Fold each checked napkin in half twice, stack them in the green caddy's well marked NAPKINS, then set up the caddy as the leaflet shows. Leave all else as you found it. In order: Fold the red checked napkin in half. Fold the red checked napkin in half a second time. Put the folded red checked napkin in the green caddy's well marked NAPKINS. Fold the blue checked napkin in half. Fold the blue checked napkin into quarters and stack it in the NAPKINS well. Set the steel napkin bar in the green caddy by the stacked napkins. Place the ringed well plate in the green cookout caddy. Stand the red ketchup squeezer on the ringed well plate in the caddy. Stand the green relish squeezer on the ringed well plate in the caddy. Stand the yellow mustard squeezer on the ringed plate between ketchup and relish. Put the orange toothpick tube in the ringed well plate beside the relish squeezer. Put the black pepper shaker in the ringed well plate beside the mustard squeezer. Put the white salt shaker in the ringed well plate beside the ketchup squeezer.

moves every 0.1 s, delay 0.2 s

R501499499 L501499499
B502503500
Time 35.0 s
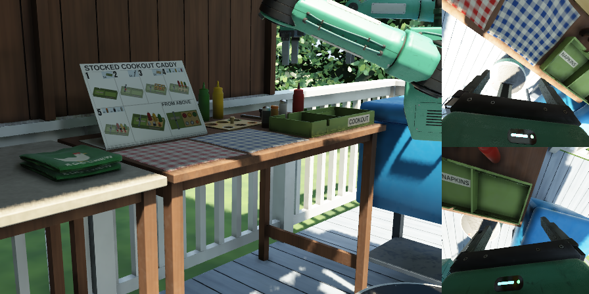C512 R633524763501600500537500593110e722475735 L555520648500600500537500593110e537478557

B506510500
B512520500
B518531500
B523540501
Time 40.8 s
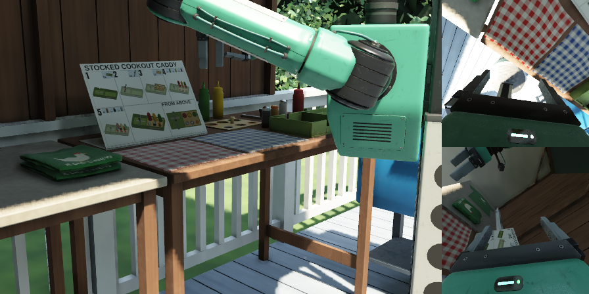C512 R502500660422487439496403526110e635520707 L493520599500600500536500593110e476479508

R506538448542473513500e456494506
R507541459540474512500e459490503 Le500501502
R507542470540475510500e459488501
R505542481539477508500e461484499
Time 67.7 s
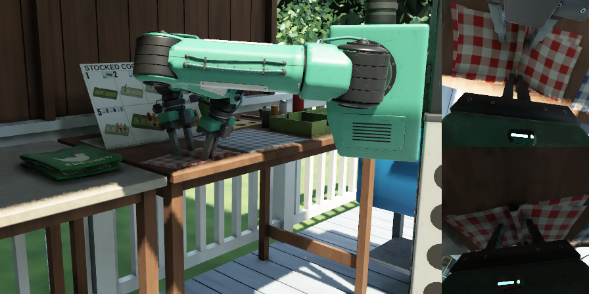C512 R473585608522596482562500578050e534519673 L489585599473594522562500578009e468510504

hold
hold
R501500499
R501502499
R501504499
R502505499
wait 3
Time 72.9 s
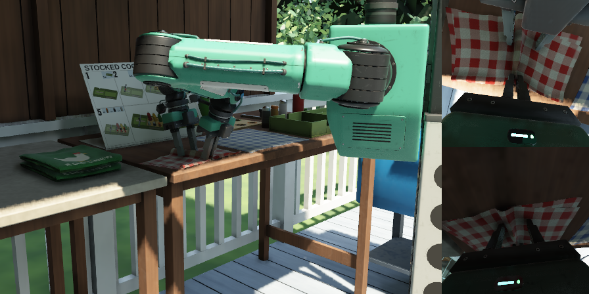C512 R475585611521596483562500578050e536519675 L489585599473594522562500578009e468510504

hold
hold
R501501499
R501502499
R501503499
R501503499500500500500
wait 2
R501503499500500500500
R501503499500500500492
hold
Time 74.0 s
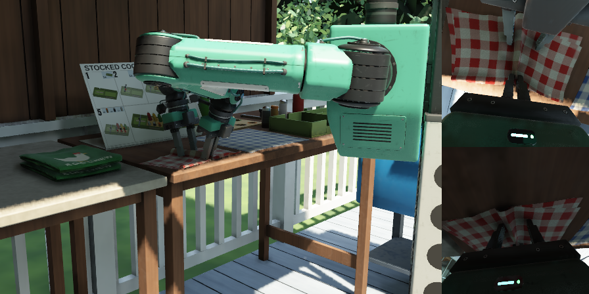C512 R475586611521596483562500578050e537519675 L489585599473594522562500578009e468510504

R501503499500500500492
hold
R502503500500500500492
hold
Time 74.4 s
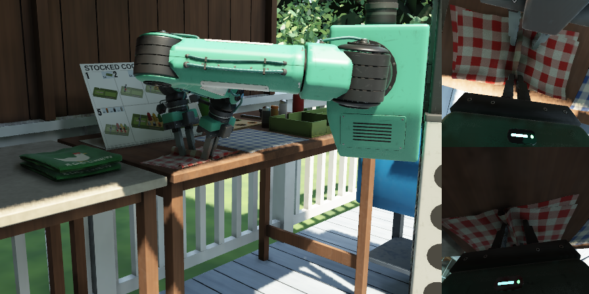C512 R475586611521596483562501578034e537520676 L489585599473594522562500578009e468510504

R501503499500500500492
hold
R501503499500500499492
hold
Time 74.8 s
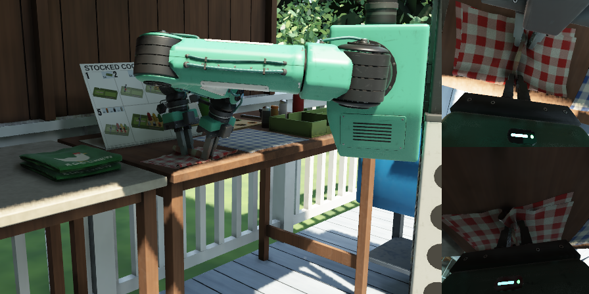C512 R475586611520596483562501578019e537520676 L489585599473594522562500578009e468510504

R501503499500500500495
hold
hold
hold
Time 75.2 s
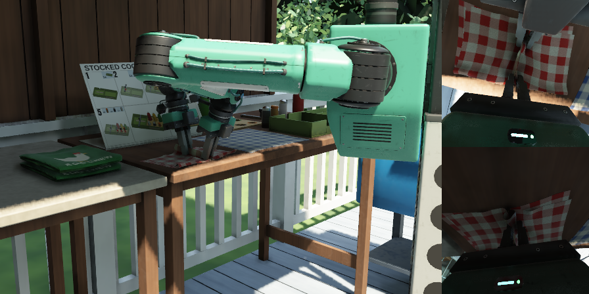C512 R475586611521596483562501578010e537520676 L489585599473594522562500578009e468510504

R502497500500500500496 L500496500
R502488500 L500487500
R501474499 L500474500500500500497
R501465498 L502466499500500500497
R501469498 L502469499
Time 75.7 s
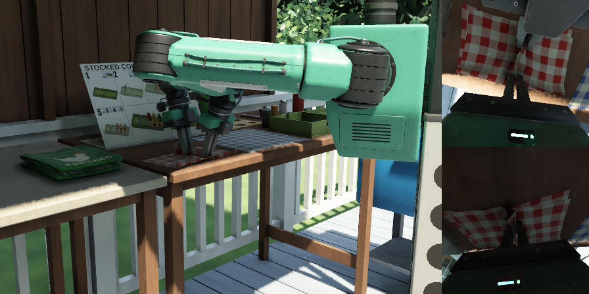C512 R475581611521596483563501578010e537517676 L489580599473594521562500578003e468507504

R501478499 L501479499
R500490500 L500490500500500500497
R500496500 L500496500
hold
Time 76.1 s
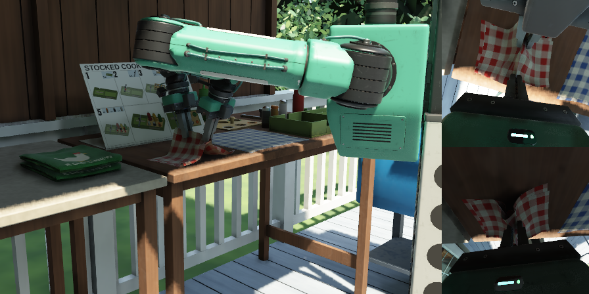C512 R475572611521596483562501578010e537513676 L489571599473594521562500578003e469502502

hold
R501492499 L501493499
R501483499 L501484499
R501470499 L501470500
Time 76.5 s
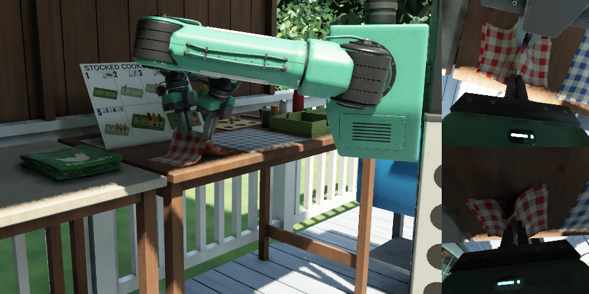C512 R475571611521596483562501578010e537513676 L489570599473594521562500578003e469502502

R501460499e500480497 L501460500
R501452500e500476496 L501453499
R501450499e500476495 L501451499
R501451499e499479494 L501451499
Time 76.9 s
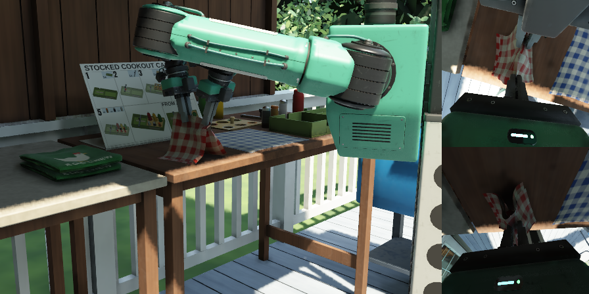C512 R475556611521596483562501578010e538505676 L489555599473594521562500578003e470494501

R501455499e499480493 L501456500
R501466500e499485494 L500466500
R501477500e498491495 L501478499
R500489500e499495497 L501488499
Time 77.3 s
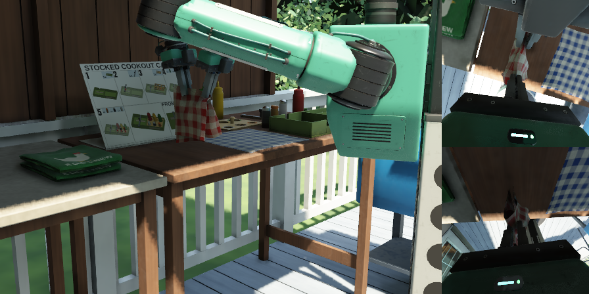C512 R475538611521596483562501578010e538496674 L489537599473594521562500578003e473485499

Re499498498
R501499499
hold
hold
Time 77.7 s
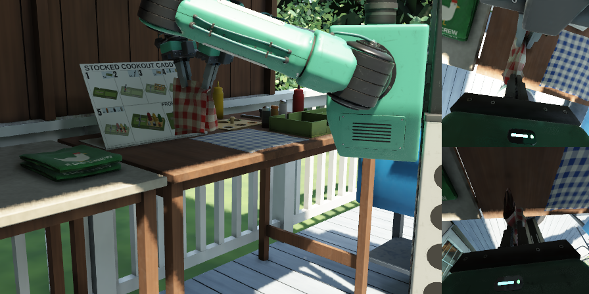C512 R475535611521596483562501578010e538494673 L489534599473594521562500578003e473484499

hold
L501500500
hold
hold
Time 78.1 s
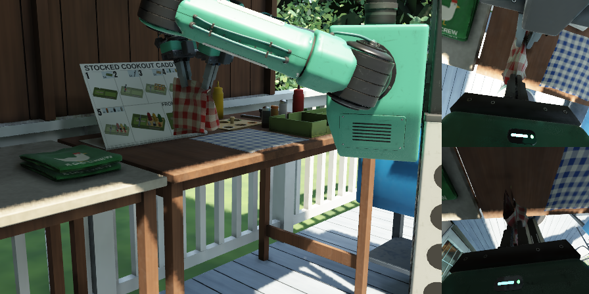C512 R475535611521596483562501578010e538494673 L489534599473594521562500578003e473484499

hold
hold
B499496500
B496489500
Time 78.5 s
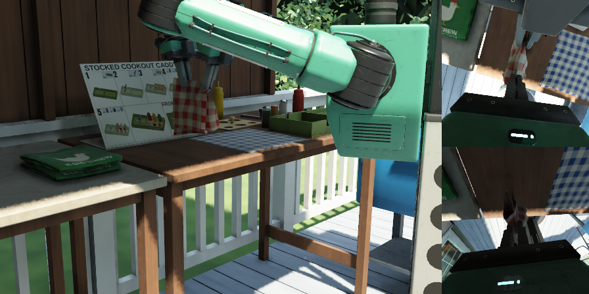C512 R475535611521596483562501578010e538494673 L489535599473594521562500578003e473484499

B493479500
L503499502 B490469499
B488460499
B485453499
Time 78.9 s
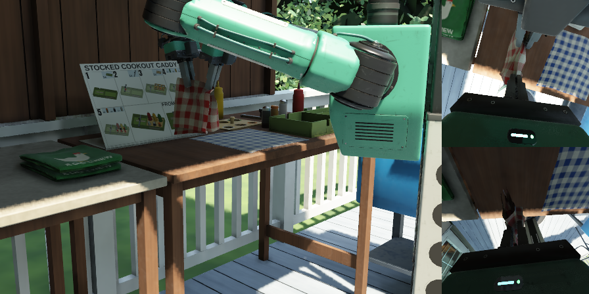C512 R480535617521596483562500578010e544494680 L494535605473594522563500578003e478484506

B483447499
B480440499
R502499500 B479436499
B478434498
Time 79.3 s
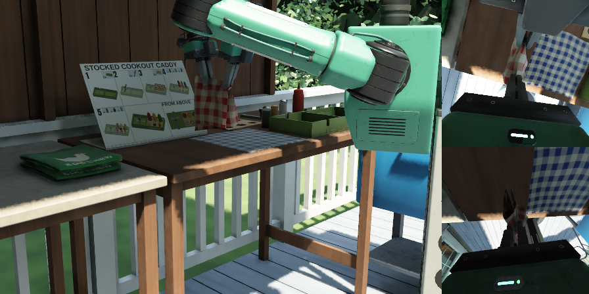C512 R494535635521596483563500578010e558494698 L508535623474594522563500578003e493484524

B478432498
B478432498
B479434499
B480437499
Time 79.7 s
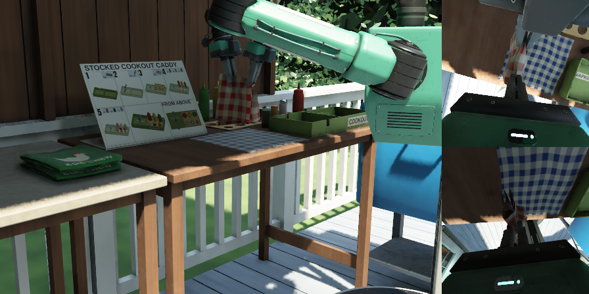C512 R514535659521596483563501578010e578494721 L528535647473594521563500578003e511484547

R501499499 B481442499
B482447498
B485453498
B488461499
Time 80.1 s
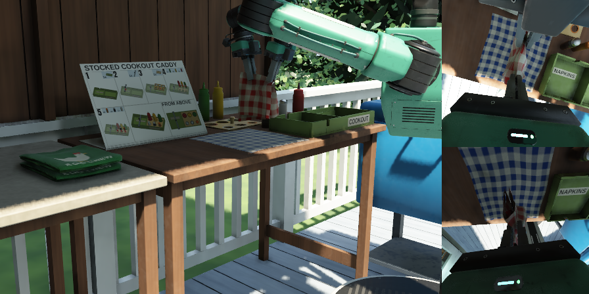C512 R531535680521596482563501577010e595494741 L545535668473594521563500577003e528484568

B490470500
B493480500
B497490500
hold
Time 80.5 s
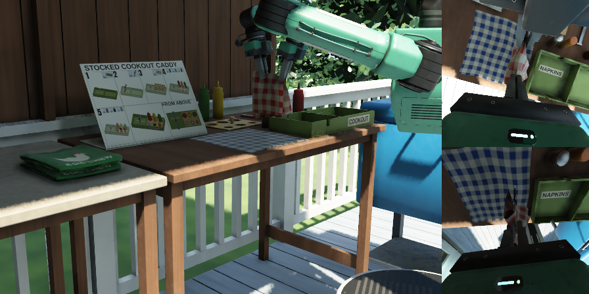C512 R540535691520596482563501577010e604494752 L554535679473594521563500577003e537484579

hold
hold
hold
hold
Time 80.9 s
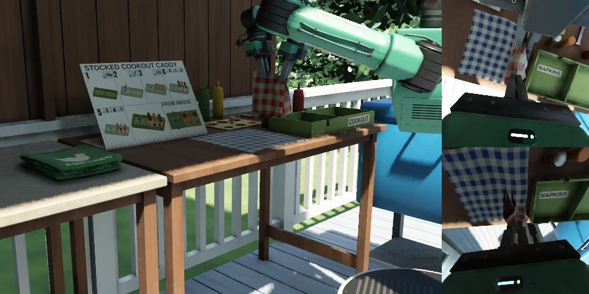C512 R540535691521596483563500577010e604494752 L554535679474594522563500577003e537484579

hold
R507499503500501500500 L506500502500501500500
R515500508500502500500 L513500507500502500500
R528501518500505500500 L527500515500505500500
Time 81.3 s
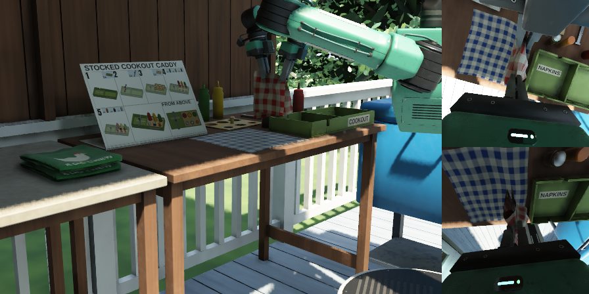C512 R541535691521596483564500577010e605494753 L555535679474594522564500577003e537484580

R539502525500507500500 L537501522500507500500
R545505529500507499500 L540506524500507500500
R543510527500506499500 L537513523500506500500
R532521521500504499500e529511523 L527523517501504500500
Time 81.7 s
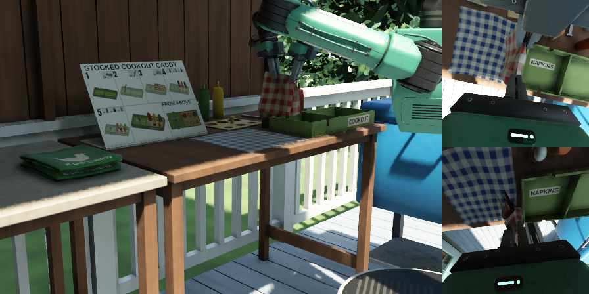C512 R555536701519596481570501572010e618496766 L568536687475594524570500572003e539483591

R520530514500502499500e520514516 L517530512
R514536511e516516513 L513534509
R515536513 L514533511
R518533516 L518531515
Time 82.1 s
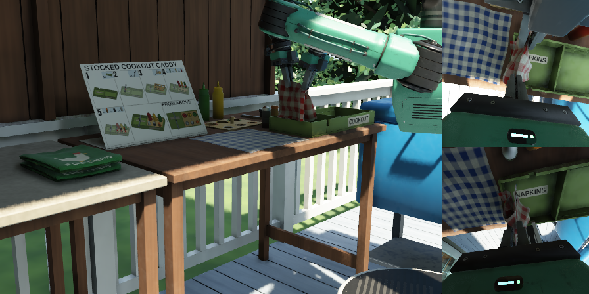C512 R565548708519596480573500569010e629502774 L576548693476594525572500569003e540488601

R521530518 L520529517
R522529519 L520527518
R521529519 L520527517
R521528519 L520526517
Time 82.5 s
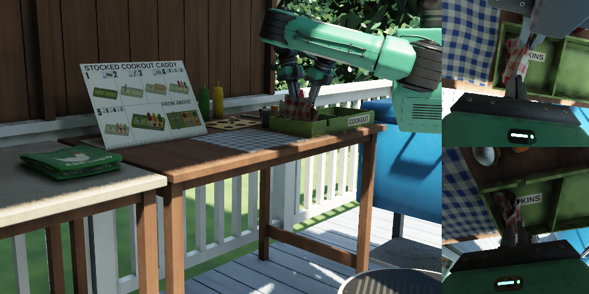C512 R573561716519596480573500569010e639509780 L584561701476594525572500569003e542494613

R521527519 L519526518500501500500
R519524516 L518523516
R515519513 L515519513
R513517510e514504504 L513517510
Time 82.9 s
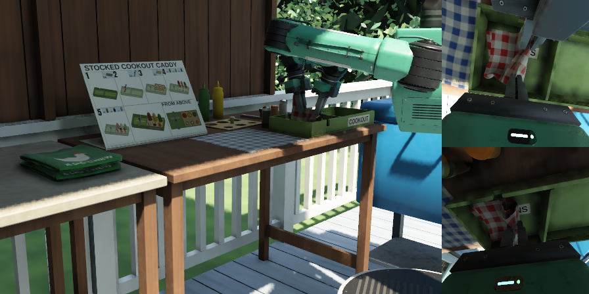C512 R582573724519596480573500569010e649515784 L592572708477594525573500569003e547500624

R511515509 L511515509
R508512507 L509513507
R505508504500500500508 L507510505500500500510
R503503501 L505506503500500500504
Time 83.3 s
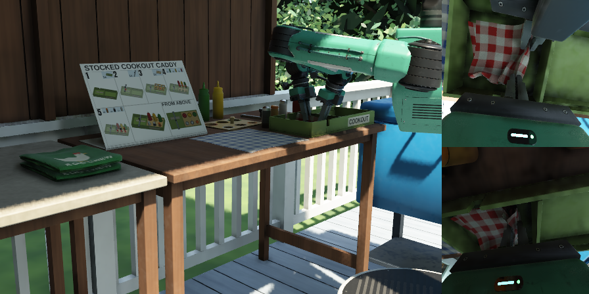C512 R586580728519596480573500569010e655516786 L597578713477594525573500569003e550504630

R501499500500500500511 L502502501501500500505
R501495499
R500490499 L500497498500500500505
R501479499 L501489499
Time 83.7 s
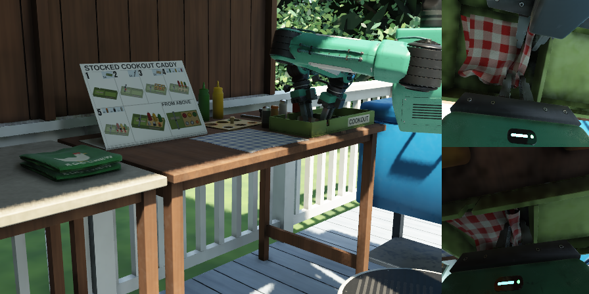C512 R587580728519596480573500569022e656517786 L598580714477594525573500568018e551505631

R500469498501500500503 L501479499
R498464496 L500471498
R495461493500500500504 L499467497500500500504
R490453490e486482495 L495463495
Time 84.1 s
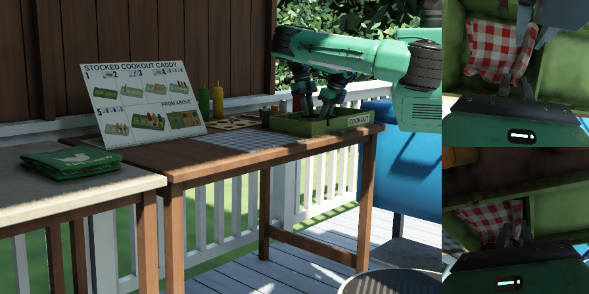C512 R586570728519596480573500569025e656513786 L598573714477594525573500569022e551501631

R487447486500503500500e482477493 L492460491500500500503
R485450487501515500500e487477494 L487453486501498499500
R486460492502528499500 L482451481502496498500
R488472498502536499500 L473459475503490495500
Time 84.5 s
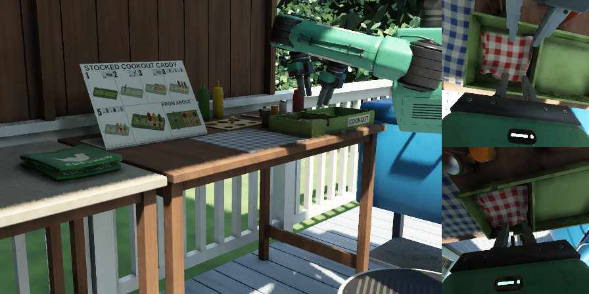C512 R581550724517596479578500562029e650505783 L594557710477594525572499569029e549493624

R489480500501538499500 L464470469505483491500
R490486501500536499500 L457482464506477488500
R491488500500533499500e506492500 L455487462507475486500
R493490500499529498500e506492500 L455490462506474485500
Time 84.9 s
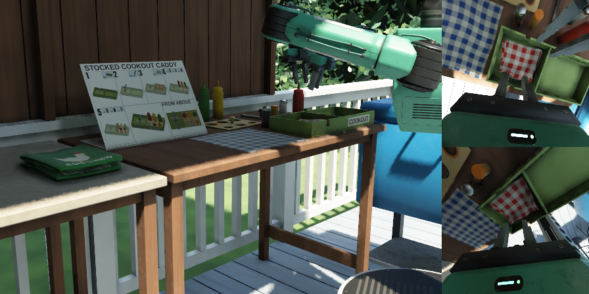C512 R576541724507596474599497515029e652501783 L580543699482595527555487583029e540490605

R494492499499524498500 L455490462506474486500
R495495499499519499500 L454493464504474486500e490512445
R495497498499517499500 L453496464503474485503
R495498497499516499500 L452501465501475485500
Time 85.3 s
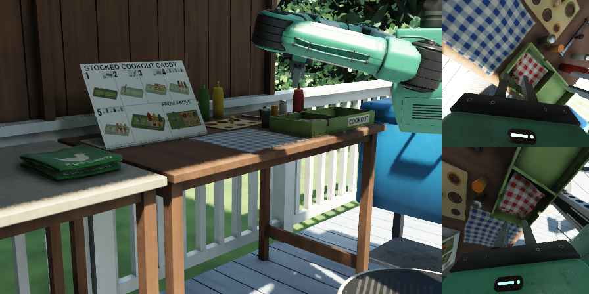C512 R573538724500596472598494479029e654498783 L561539684492595530516472595029e533496580

R493500495499515499505 L451506467500476486507
R488508489501516499500 L450512470498477488500
R482517481502517499505 L450518472496478488504
R475528471504516499500 L451523476495480489500
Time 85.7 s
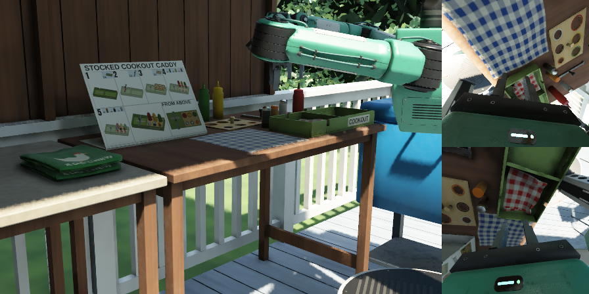C512 R570539722495596472590492457034e652498783 L540542671501596529477472593036e532502563

R471536465505514500505e457499484 L452528479494482491505
R469541462506514500500e451499479 L454533482492484492500
R469540462506514501505e451500476 L457536485492485493504
R471538464505514502500 L461535489492487495500
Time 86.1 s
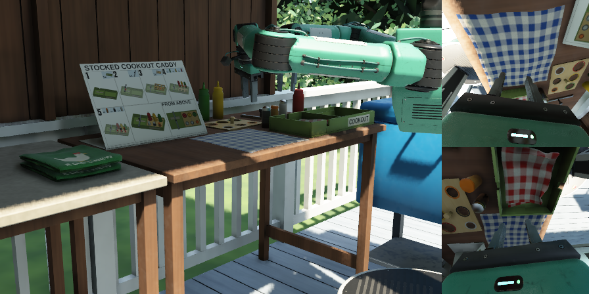C512 R558553709491598480578494438044e636497777 L519553662509597521449486585045e532509559

R475534468504512502500 L466532491492490496500
R482524477503509501500 L477522494494493498500
R489515486502506501500 L486514496497496499500
R495505493 L494505498499498500500
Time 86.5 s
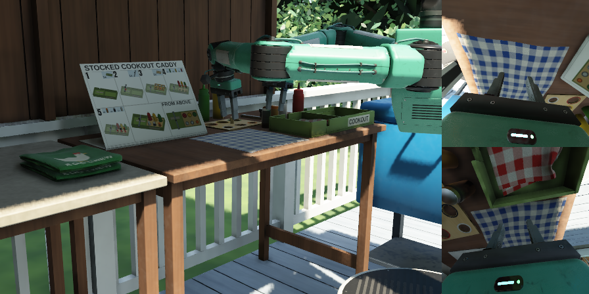C512 R547567696488599488567499425049e619499767 L505567659514598512436499577049e531514564

hold
R501499500
hold
hold
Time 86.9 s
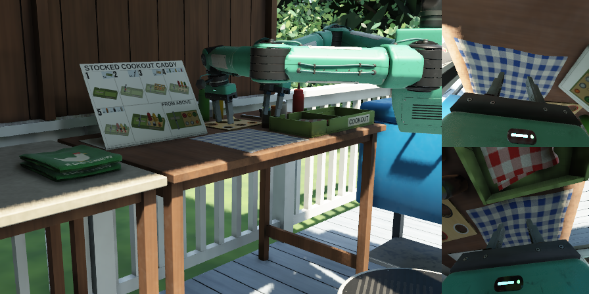C512 R546569695487598489565500424049e617499766 L503568658514598512435500576049e531515565

hold
R501499500 L502498500
L502498501
Le500497503
R501499500
hold
